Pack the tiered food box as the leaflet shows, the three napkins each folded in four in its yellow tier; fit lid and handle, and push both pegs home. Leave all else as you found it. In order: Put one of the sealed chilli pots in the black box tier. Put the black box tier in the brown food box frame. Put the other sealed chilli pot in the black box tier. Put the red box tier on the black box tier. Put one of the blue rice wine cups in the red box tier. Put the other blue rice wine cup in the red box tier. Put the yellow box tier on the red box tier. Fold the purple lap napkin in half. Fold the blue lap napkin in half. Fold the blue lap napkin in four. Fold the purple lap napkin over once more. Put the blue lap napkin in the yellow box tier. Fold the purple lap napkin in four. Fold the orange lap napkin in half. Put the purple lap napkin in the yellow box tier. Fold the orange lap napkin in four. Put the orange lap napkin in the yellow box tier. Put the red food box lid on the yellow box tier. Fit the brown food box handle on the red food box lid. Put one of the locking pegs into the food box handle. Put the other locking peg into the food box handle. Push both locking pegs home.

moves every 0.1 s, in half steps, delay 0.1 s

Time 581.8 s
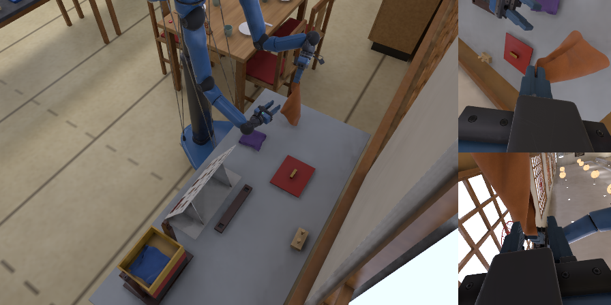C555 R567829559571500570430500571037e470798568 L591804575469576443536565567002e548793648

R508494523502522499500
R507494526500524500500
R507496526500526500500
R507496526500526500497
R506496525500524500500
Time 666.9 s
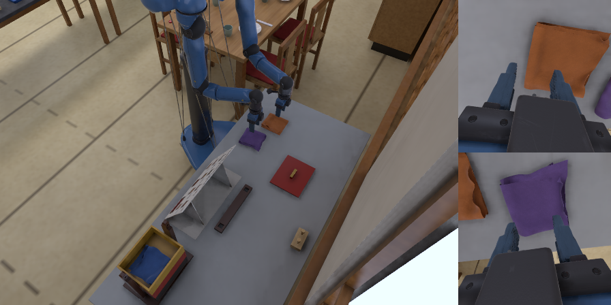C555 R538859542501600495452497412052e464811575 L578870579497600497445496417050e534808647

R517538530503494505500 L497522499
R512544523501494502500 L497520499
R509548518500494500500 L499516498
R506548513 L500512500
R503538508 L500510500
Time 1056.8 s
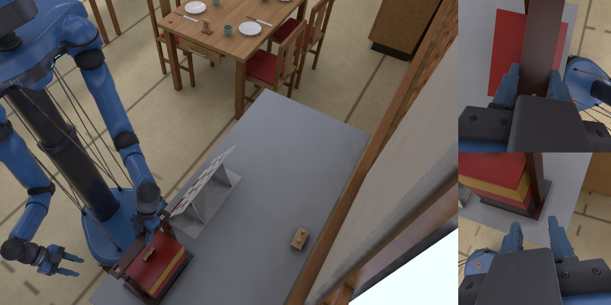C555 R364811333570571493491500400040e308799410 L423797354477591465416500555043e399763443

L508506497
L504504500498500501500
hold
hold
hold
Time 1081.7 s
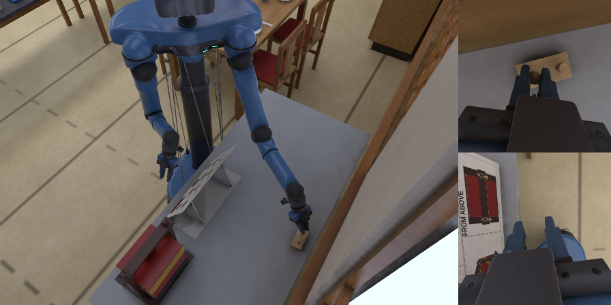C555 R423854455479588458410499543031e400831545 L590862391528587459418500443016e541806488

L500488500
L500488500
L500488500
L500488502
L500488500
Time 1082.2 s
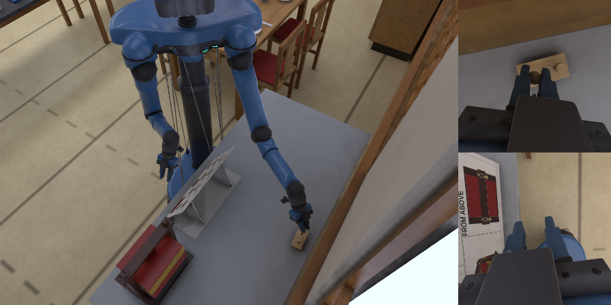C555 R423854455479588458410499543031e400831545 L589859391528587459418500443016e541806488

L500488500
L500490500
hold
hold
L497498516500502498500
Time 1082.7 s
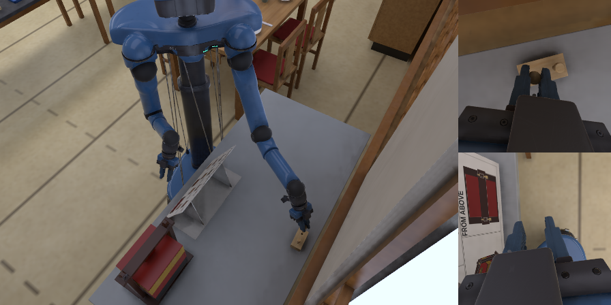C555 R423854455479588458410499543031e400831545 L589857391528587459418500443016e541806488

L492496533
L489494549498502500500
R500498502 L487490561498504500500
L485492572
L484492576500504500500
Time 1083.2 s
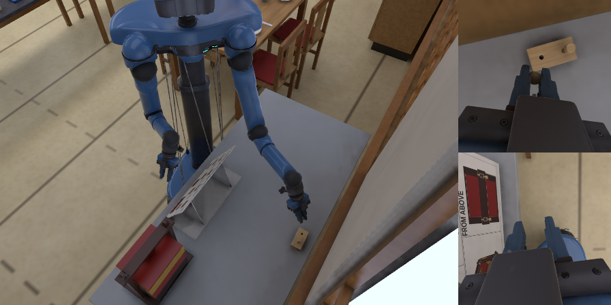C555 R423853455479588458410499543031e400831545 L587855403528586458416500445016e537815498

L483492580500504500500
L483490580500504500500
L481490580500504500500
L479492580498504500500
L472494576498504500500
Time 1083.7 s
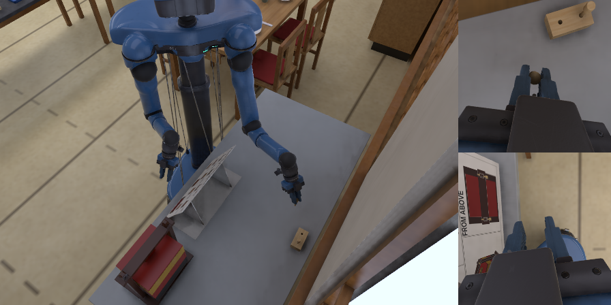C555 R423853455479588458410499543031e400831545 L582853425527586456414500448016e531826516

L466496575500504500500
L460498572500504500500
L455500569500504500500
L453500567500504500500
L451502566500504500500
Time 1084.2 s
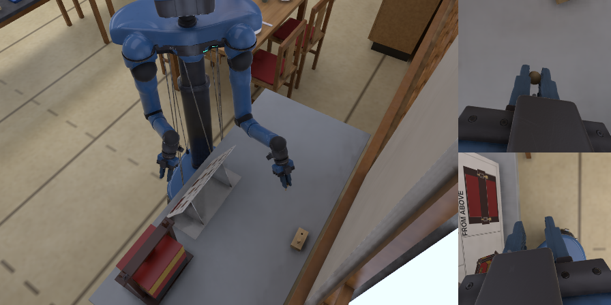C555 R423853455479588458410499543031e400831545 L572852446525585454412500452016e521832535

L451502566500504500500
L453500567500504500500
L458500562
L462500554498502500500
L470500543
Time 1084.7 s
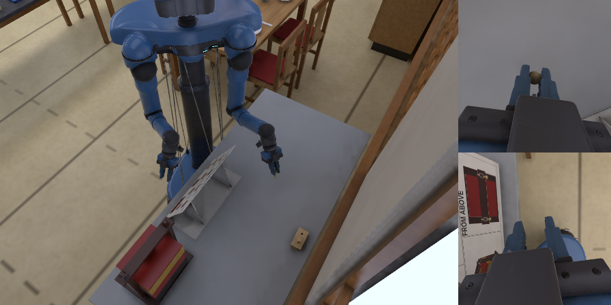C555 R423853455479588458410499543031e400831545 L559852465524585452411500455016e508832558

L478500533500502500500
L489500516
L497502504
hold
L500500500
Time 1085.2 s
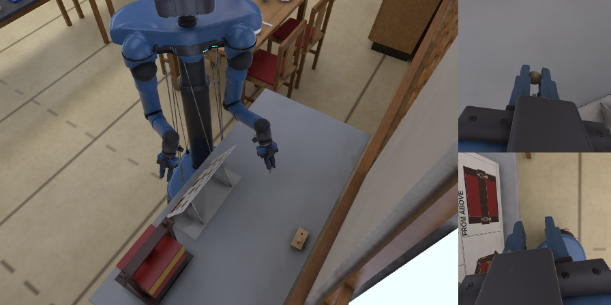C555 R423853455479588458410499543031e400831545 L556852469524585452410500455016e506831563

hold
B497500506
B492500516
B486500526
B480499536
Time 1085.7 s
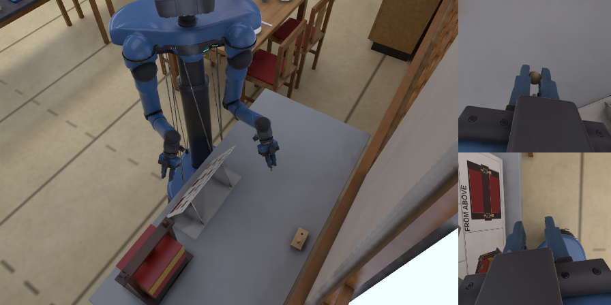C555 R426854455481588458408499540031e400831545 L558852474525585453412500452016e505831566

B475498546
B471498555
B468498562
B464497568
B462497573
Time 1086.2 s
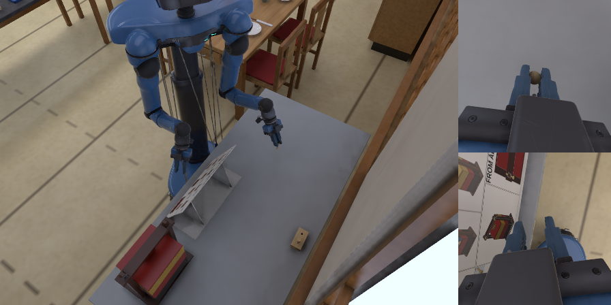C555 R445854468491588454402499518031e399831549 L569852517535585460425500434016e497831594

B460497577
B460496578
B460496577
B461497575
B462497571
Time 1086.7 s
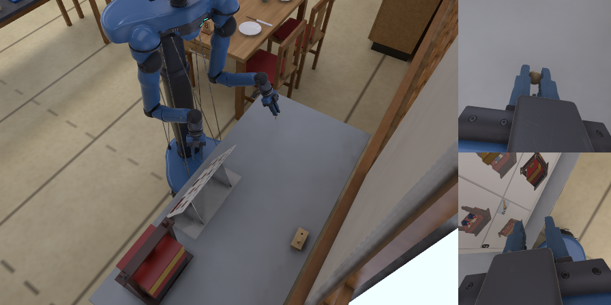C555 R465853489505588453401499489031e397831553 L569852573545585472448500415016e477831625

B465497567
B469498560
B473499552
B477499544
B482499534
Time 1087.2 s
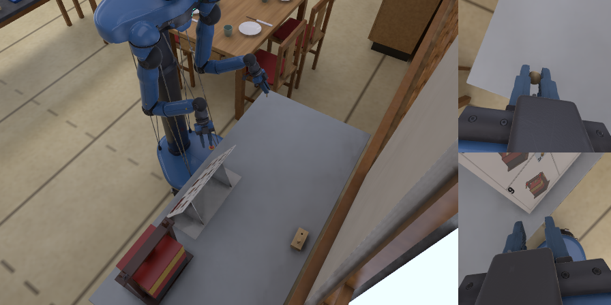C555 R474853507514588455405499469031e395831555 L559852610550585482467500406016e460831641

B488499523
B494500512
B500500506
B506499510
B511498520
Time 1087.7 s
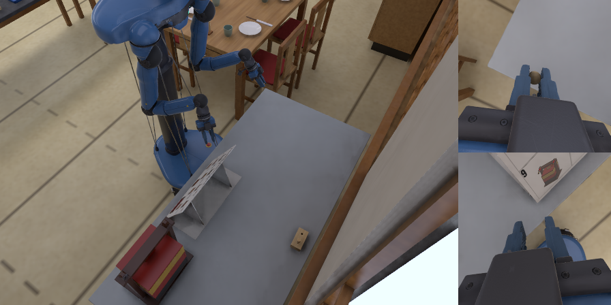C555 R478853512518588456408500462031e396831555 L555852621552585486474500404016e453831646

B516498531
B521497541
B527497550
B531497558
B534496565
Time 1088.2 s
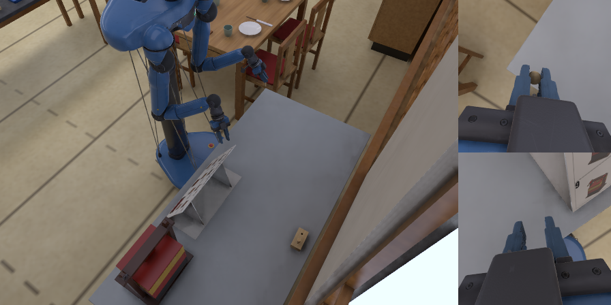C555 R503853515525588460415500447031e415831543 L562852635553585495490500400016e456831642

B536496571
B538496574
B540496576
B540496577
B540496577
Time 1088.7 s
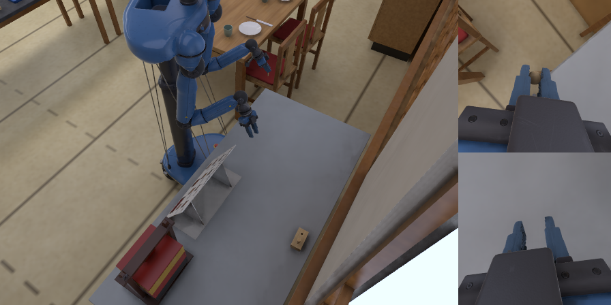C555 R540853526534588468432500427031e444831532 L566852658553585508516500401016e461831638

B538496574
B536496570
B533496564
B530496558
B526497550
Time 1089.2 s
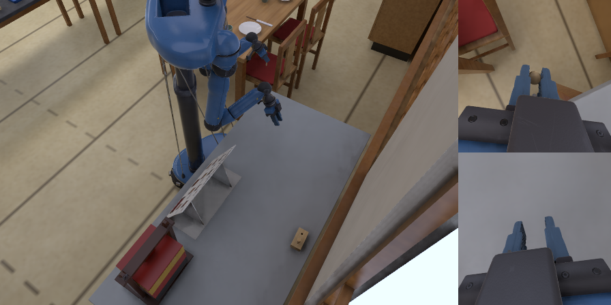C555 R577854551542588479456499410031e486831529 L564852684548585523544500410016e469831635

B521498540
B516498530
B510498520
B504499509
hold
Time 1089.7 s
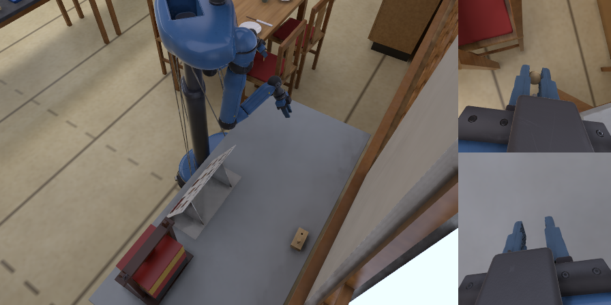C555 R587854562544588483465499406031e500831531 L561852693545585528552500415016e472831635

B497502492
B493505482
hold
hold
hold
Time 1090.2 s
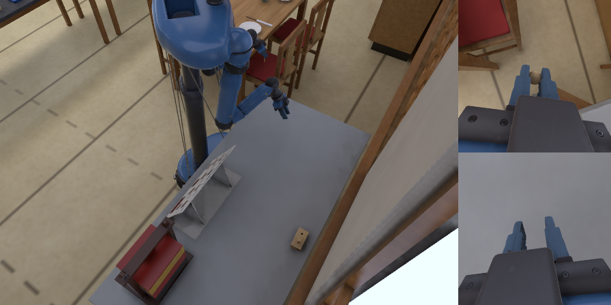C555 R584853559543588482462499408031e495831531 L562852691546585526550500413016e472831636

hold
hold
hold
hold
hold
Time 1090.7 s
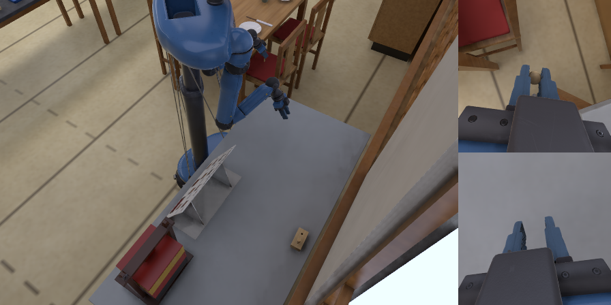C555 R584853559543588482462499408031e496831531 L562852691546585526550500413016e472831636

hold
hold
hold
hold
hold
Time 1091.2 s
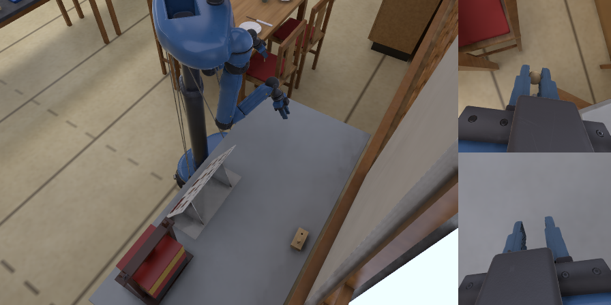C555 R584853559543588482462499408031e496831531 L562852691546585526550500413016e472831636

hold
hold
B499500499
B498500496
B496501493
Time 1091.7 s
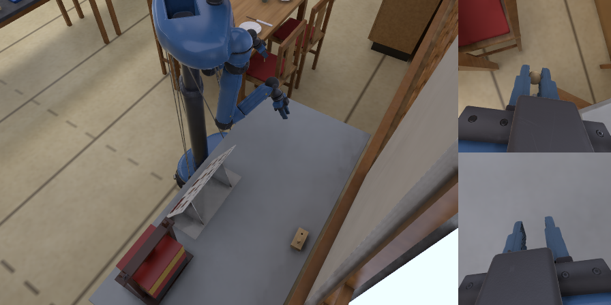C555 R584854558543588481461499408031e495831531 L562852690546585526549500413016e471831636

B496501492
B497501494
B501500503
hold
hold
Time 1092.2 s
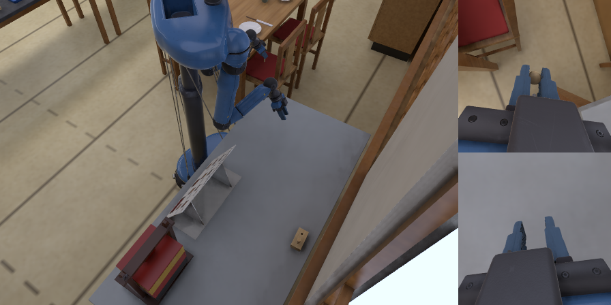C555 R582853558543588481461500408031e493831531 L561852690547585526548500413016e471831636

hold
hold
B499501500
B496504500
B494507500
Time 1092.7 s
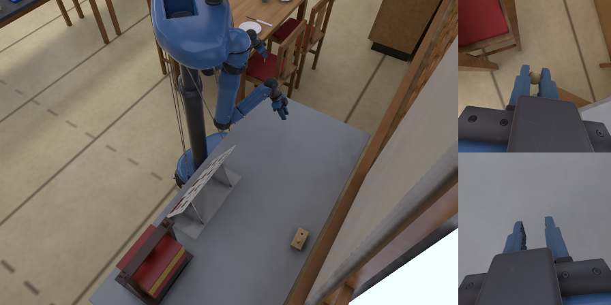C555 R582853558543588481461500408031e494831531 L562852690547585526548500412016e471831636

B495506500
hold
hold
hold
hold
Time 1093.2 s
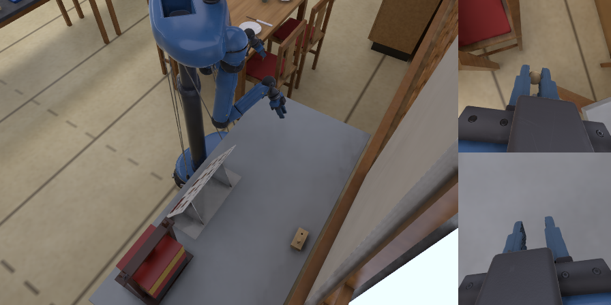C555 R580853559543588481461499408031e491831533 L560852692547585526548500412016e469831638

hold
hold
hold
hold
hold
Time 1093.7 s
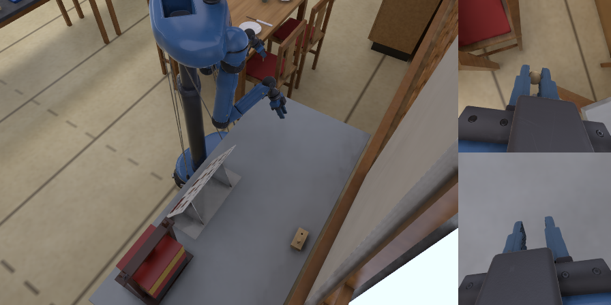C555 R580853560543588481461499408031e491831533 L560852692547585526548500412016e469831638

R501500496
R502500482500502500500
R504498466500504500500
R506498448500506500500
R507500434500510500500
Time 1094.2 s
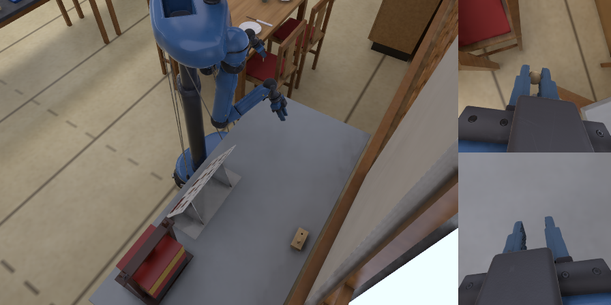C555 R581853552542588480458500409031e488831534 L560852692547585526548500412016e469831638

R509500422498512500500
R511498416498510498500
R510498412498510498500
R510498412498512500500
R510498412498512500500
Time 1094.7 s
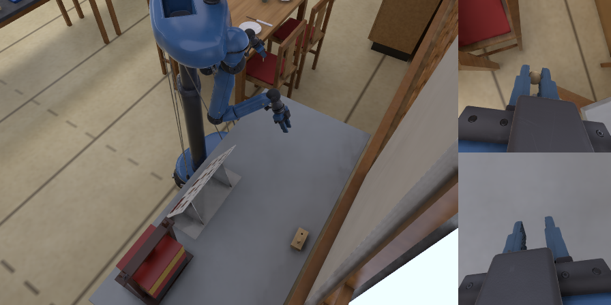C555 R583853529540588475449500414031e485830541 L560852692547585526548500412016e469831638

R512498410498512500500
R512498410498512500500
R510498412500512500500
R510498412500512500500
R512498410498512500497
